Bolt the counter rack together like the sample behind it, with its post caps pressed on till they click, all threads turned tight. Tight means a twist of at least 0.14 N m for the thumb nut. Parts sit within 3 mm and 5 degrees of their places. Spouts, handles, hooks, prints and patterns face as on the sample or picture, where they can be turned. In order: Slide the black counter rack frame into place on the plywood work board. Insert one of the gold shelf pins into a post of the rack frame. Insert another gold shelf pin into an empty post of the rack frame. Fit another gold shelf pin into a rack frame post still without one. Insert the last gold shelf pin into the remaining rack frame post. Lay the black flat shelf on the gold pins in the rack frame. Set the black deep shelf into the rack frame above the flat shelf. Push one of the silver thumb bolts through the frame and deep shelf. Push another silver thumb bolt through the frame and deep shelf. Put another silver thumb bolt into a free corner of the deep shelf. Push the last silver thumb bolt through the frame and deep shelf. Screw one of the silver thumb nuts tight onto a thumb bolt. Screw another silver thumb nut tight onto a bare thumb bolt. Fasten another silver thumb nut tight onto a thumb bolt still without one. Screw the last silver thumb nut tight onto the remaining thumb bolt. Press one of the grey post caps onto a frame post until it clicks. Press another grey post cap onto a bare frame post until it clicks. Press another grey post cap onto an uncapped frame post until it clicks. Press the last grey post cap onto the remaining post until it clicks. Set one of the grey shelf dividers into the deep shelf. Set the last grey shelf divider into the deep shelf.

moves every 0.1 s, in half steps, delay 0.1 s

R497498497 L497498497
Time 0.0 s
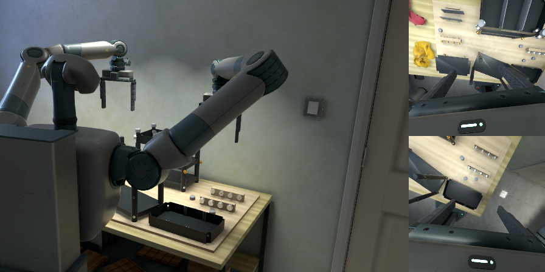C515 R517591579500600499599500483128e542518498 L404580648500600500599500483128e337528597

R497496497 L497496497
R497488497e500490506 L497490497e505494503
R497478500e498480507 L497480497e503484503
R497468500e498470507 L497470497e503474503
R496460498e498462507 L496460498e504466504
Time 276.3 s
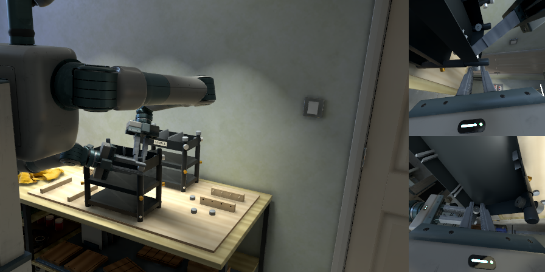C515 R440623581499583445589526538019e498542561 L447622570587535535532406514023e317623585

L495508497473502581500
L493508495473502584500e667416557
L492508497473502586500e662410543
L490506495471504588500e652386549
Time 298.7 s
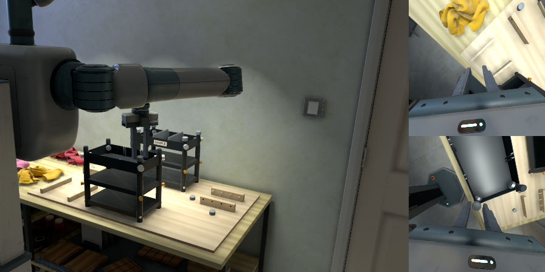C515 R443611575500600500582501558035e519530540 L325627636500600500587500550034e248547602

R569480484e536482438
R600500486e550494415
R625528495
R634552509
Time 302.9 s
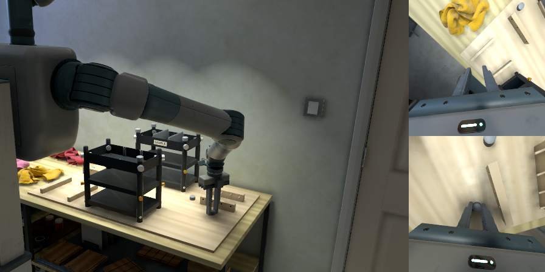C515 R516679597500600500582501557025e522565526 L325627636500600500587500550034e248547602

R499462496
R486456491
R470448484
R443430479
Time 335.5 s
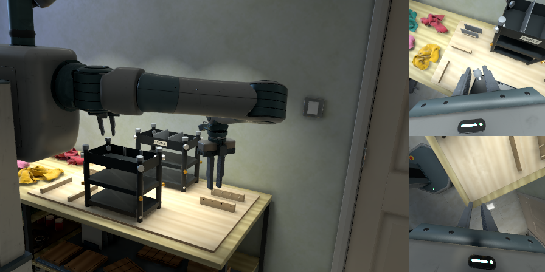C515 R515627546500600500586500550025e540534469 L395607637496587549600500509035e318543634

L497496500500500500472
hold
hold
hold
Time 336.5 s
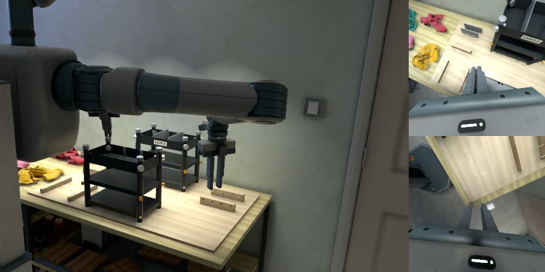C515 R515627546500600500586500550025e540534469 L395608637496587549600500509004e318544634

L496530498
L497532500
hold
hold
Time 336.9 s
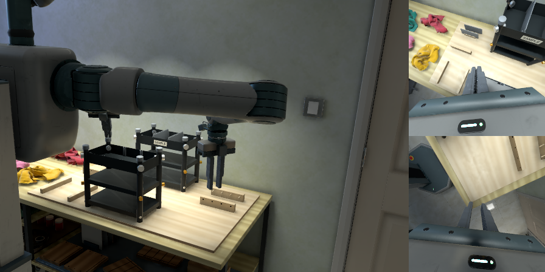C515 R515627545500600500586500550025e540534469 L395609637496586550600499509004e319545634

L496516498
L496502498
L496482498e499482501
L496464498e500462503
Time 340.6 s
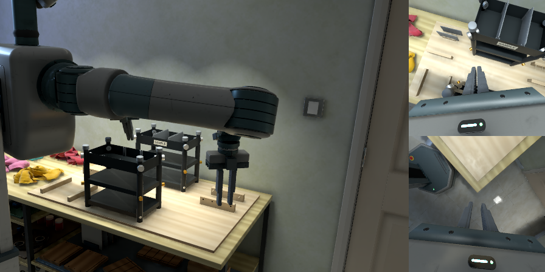C515 R522627514500600500597500526025e526534433 L416616651508590543599490502004e332546652

L436576611480444478500e416532487
L439576611480442478524e434528487
L440576613478442479500
L443576613480442481500
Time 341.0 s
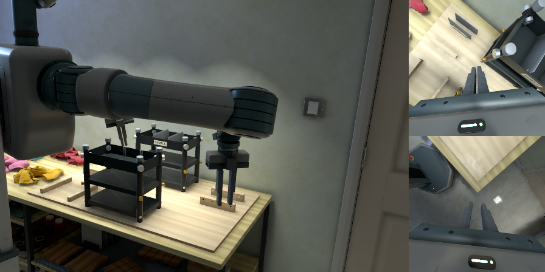C515 R522627514500600500597500526025e526534433 L405630670508594534591480536016e315551649

L444578615480442483500
L446576616481442485500
L447576615482446486500
L447574615485450489500e533532498
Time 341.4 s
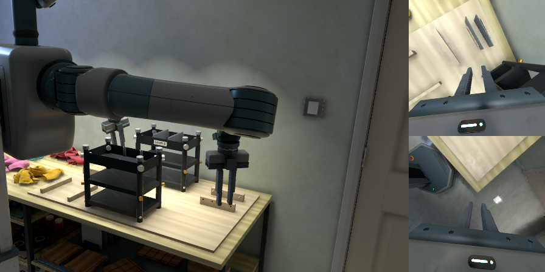C515 R522627514500600500597500526025e526534433 L394644690507597524570478568028e311557647

L447572612486458491500e548532500
L451568604489466494500
L459554583493478495500
L471538558497486497500
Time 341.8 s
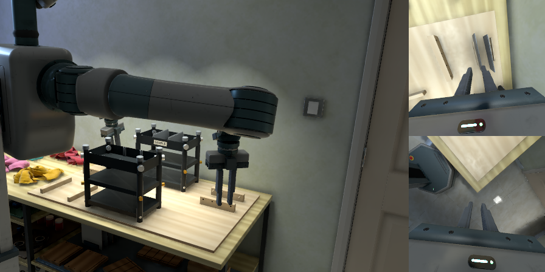C515 R522627514500600500597500526025e526535433 L384657711507598516547482586028e317562647

L484520530
hold
hold
hold
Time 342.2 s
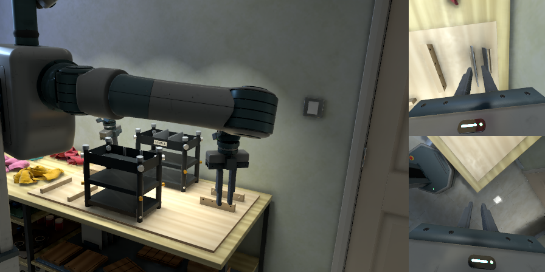C515 R522627514500600500597500526025e526535433 L380662718508599515541483590028e323566647

L499498499
L499500499
L499512499
L500524497
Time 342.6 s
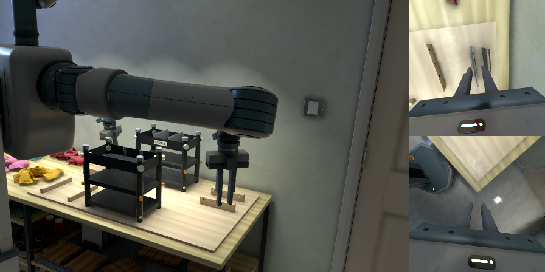C515 R522627514500600500597500526025e526535433 L380662718508598516541483589028e323566647

L500534497501500501500
L502538496
L500536497
L499530499
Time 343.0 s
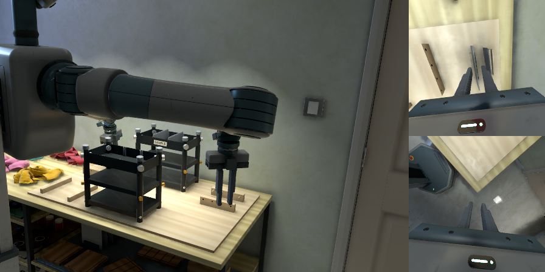C515 R522627514500600500597500526025e526535433 L380669718507598516541483589028e325569646

L499518499
L500508497500502500472
hold
hold
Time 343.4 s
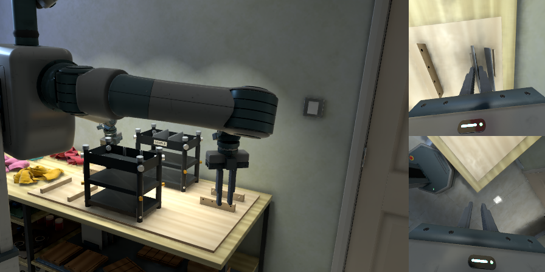C515 R522627514500600500597500526025e526535433 L380672718507599515542483589005e328572645

hold
L503494506
L503486506
L503474506
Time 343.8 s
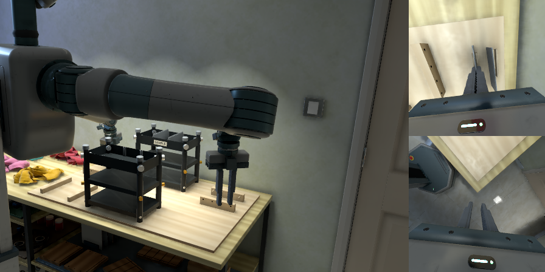C515 R522627514500600500597500526025e526535433 L380672717506599514542485590002e329572645

L503460506
L504448504
L509434495504510499500
L514418474503520503500e467452514
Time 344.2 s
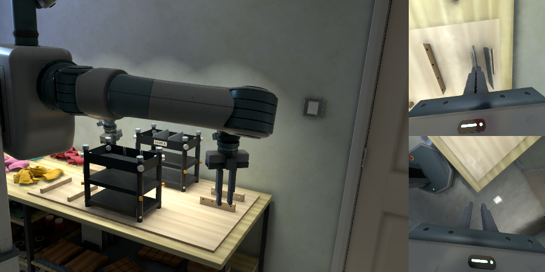C515 R522627514500600500597500526025e526535433 L381666718507599516542483589002e326569646

L525398448500532506500e464440516
L535386425497540508500
L542384406497546508500
L545384398495548510500
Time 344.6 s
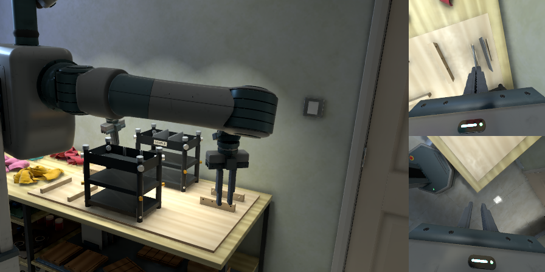C515 R522627514500600500597500526025e526534433 L386649709506599515560484579002e318560648

L545390392495552510500
L546394389495554510500
L546400383495556510500e508456509
L545402379495558510500e516456509
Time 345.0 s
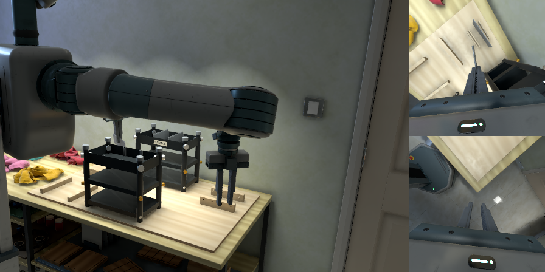C515 R522627514500600500597500526025e526534433 L394630690505599512582489557002e313551649

L539408373494560508500e521462508
L538412369494562508500e525468507
L536420363494562508500e534472507
L532428359494564508500e542472508
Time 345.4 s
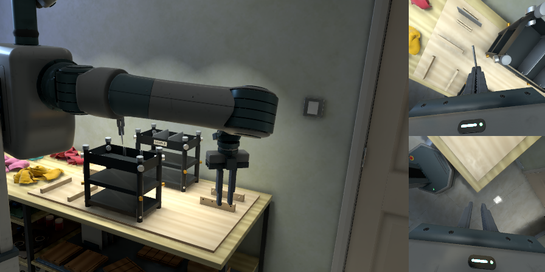C515 R522627514500600500597500526025e526534433 L402614669504600508597494524002e315544650

L526440353491562508500e542476508
L521452350493562507500
L514468345493558507500
L507484343494552505500
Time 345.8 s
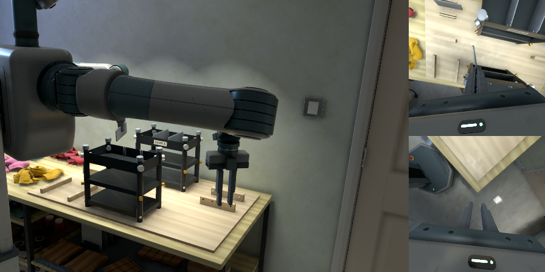C515 R522627514500600500597500526025e526535433 L408604644502600504599499487002e321540652

L500504344493544504500
L495520354494534503500
L492526383494522503500
L493524415496512501500
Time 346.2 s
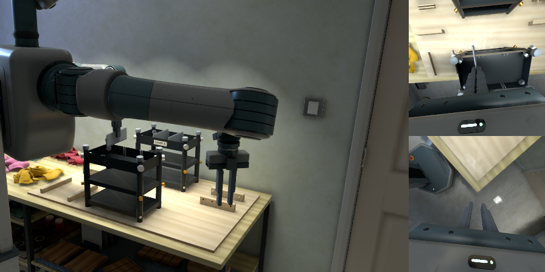C515 R522627514500600500597500526025e526535433 L409605617500600502593500462002e330541652

L495516453
hold
hold
hold
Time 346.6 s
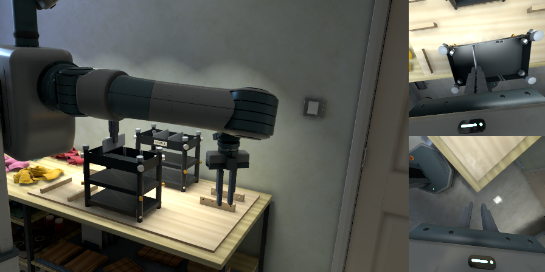C515 R523627514500600500597500526025e526535433 L408608609500600500591500459002e335544652

hold
L496502498
L496506498
L496510498
L497512500
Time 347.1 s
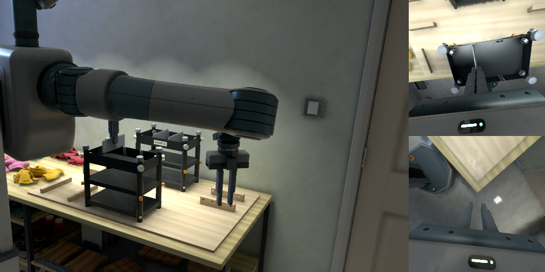C515 R522627514500600500597500526025e526535433 L408609609500600500591500459002e335544652

L497512500
L497512500
L499512499
L499512499e500500500
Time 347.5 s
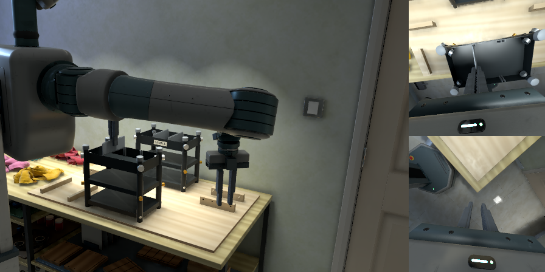C515 R522627514500600500597500526025e526535433 L408611609500600500591500459002e335546652

L499510499
L497510500501500499500
L497510500
L497510500
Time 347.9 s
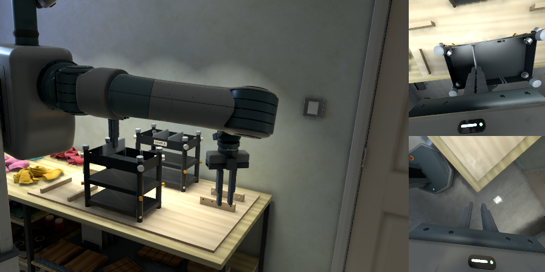C515 R522627514500600500597500526025e526534433 L408613609500600500591500459002e335546652

L497510500
L497512500
L497512500
L497512500
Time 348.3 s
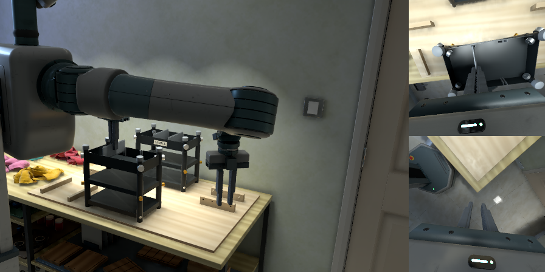C515 R522627514500600500597500526025e526534433 L408616609500600500591500459002e335547652

L497510500
L497510500
L497510500
L497512500
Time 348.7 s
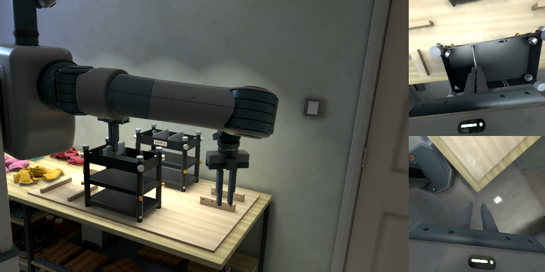C515 R522627514500600500597500526025e526534433 L408618609500600500591500459002e335548651

L497510500
L497510500
L499510499
L497510497
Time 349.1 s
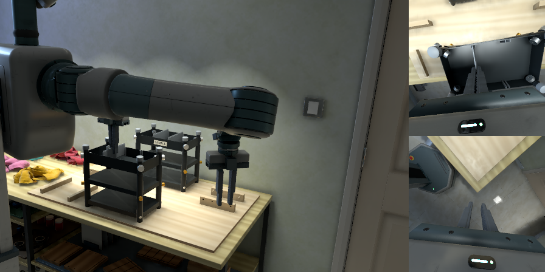C515 R522627514500600500597500526025e526534433 L408620609500600500591500459002e334550651

hold
hold
L497500500
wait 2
L497500500500500500518
hold
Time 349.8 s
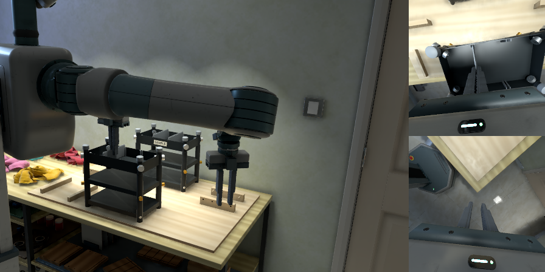C515 R522627514500600500597500526025e526534433 L408621609500600500591500459002e334551651

hold
hold
L497492500
L497482500
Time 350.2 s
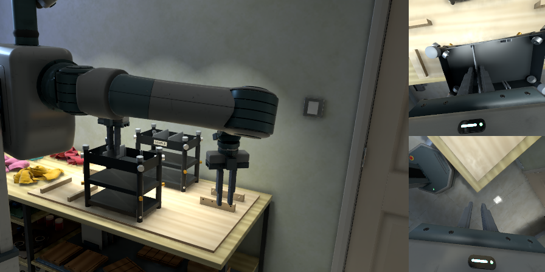C515 R522627514500600500597500526025e526534433 L408621609500600500591500459020e334551651

L497468500
L497456500
L497448508500502500500
L494446524501506499500
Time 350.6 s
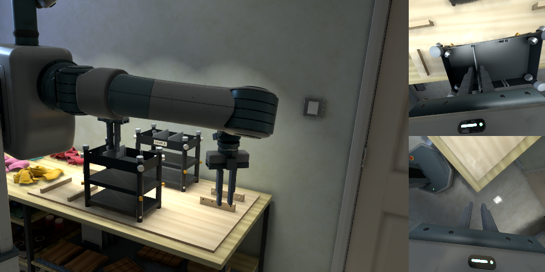C515 R522627514500600500597500526025e526534433 L408617609500600500591500459020e334548651

L490450555504516499500
L486456596507530499500
L482470629510544499500
L481488652511554498500
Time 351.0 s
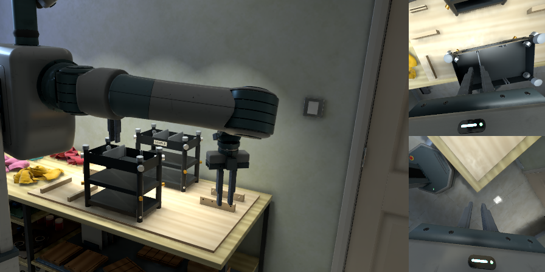C515 R523627514500600500597500526025e526534433 L407608618501600502587500451020e329542652

L480508660514560498500e434488495
L480524660517564498500e438494494
L480536660518566500500
L480546658520566501500
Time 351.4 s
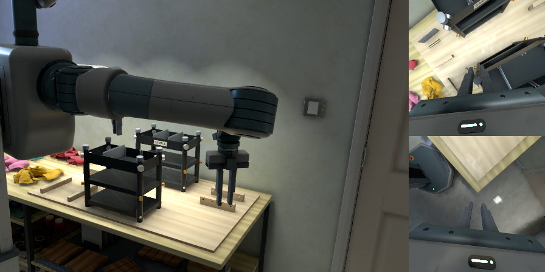C515 R522627514500600500597500526025e526535433 L404608645504600508565504424020e317540651

L479554653521566503508
L479564650521564505500
L478570646521562505500
L478576643521560505500e504522499
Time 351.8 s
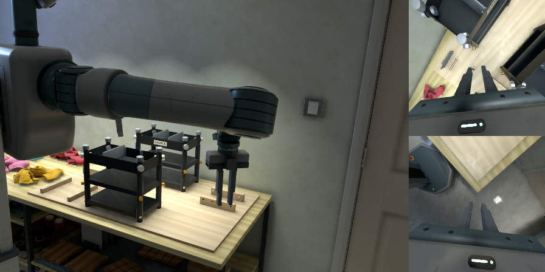C515 R522627514500600500597500526025e526535433 L400617672507598517530514406028e311542650

L477582639522556507500
L477588636521554508500
L477594631519550507500
L476598626518546508500
